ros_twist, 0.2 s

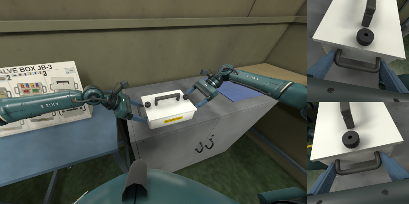R 493 -249 95, -13 74 -66, 98 18 1, 89. L 448 7 95, 13 -75 -65, -98 -17 0, 89. Base. Head -7 41. Camera 114 -10 447, 75 -9 -66, -12 -99 0

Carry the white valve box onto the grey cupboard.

right_twist: {linear: {x: 0.000, y: 0.000, z: 0.000}, angular: {x: 0.00, y: 0.00, z: 0.00}}
right_gripper: {position: 0.079}
left_twist: {linear: {x: 0.000, y: 0.000, z: 0.000}, angular: {x: 0.00, y: 0.00, z: 0.00}}
left_gripper: {position: 0.079}
cmd_vel: {linear: {x: 0.016, y: -0.100}, angular: {z: 0.00}}
head: {pan: 0.00, tilt: 0.00}
